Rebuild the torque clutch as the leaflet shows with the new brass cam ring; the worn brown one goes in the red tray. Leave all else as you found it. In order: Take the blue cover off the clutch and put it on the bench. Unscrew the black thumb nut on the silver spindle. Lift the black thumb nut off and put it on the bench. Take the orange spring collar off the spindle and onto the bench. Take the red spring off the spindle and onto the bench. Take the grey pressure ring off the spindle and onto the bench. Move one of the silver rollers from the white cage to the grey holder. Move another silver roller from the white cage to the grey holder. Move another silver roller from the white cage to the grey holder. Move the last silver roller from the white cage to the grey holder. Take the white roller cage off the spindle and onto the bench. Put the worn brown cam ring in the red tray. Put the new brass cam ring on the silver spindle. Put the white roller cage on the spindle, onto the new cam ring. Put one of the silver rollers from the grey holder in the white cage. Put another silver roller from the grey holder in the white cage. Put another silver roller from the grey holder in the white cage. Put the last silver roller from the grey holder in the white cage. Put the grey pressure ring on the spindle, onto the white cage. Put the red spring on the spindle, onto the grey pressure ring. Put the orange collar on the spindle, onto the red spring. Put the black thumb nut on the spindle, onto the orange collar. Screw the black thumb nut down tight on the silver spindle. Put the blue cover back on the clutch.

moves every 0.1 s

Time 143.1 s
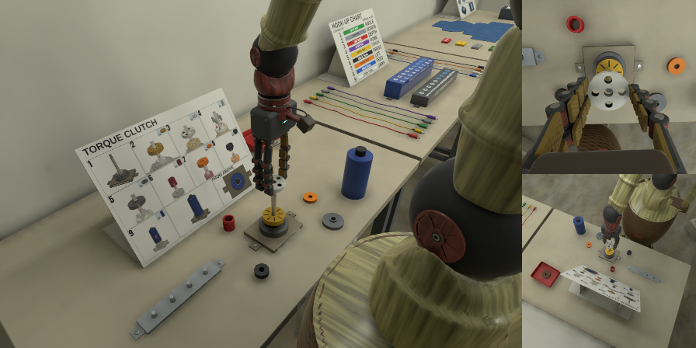C537 R504614402500600500564500577054e536463346

R501503500
hold
hold
hold
R501504499
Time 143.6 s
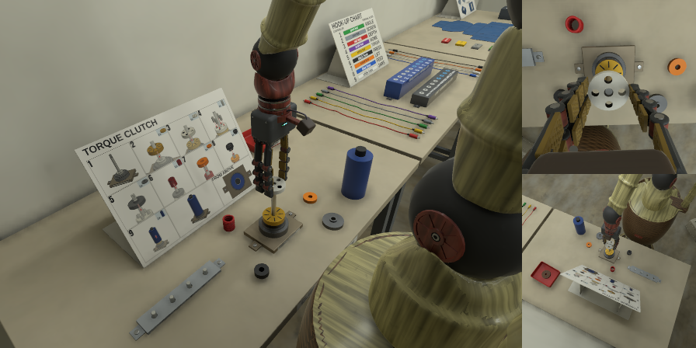C537 R504615402500600500564500577054e536463347

R501510499
R501520499
R500527500
R501532499
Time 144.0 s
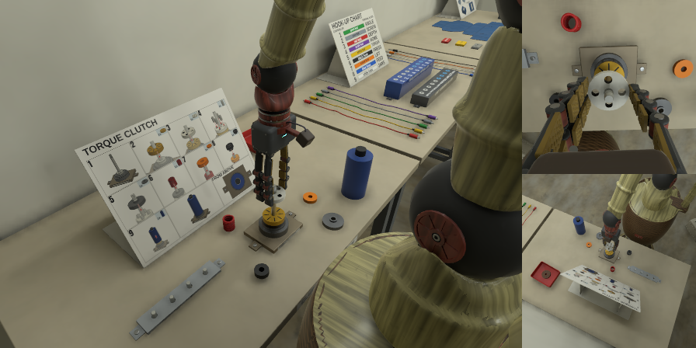C537 R504623402501600499564500577054e533467353

R501531499
R501526499
R501518499501500501507
R501511499
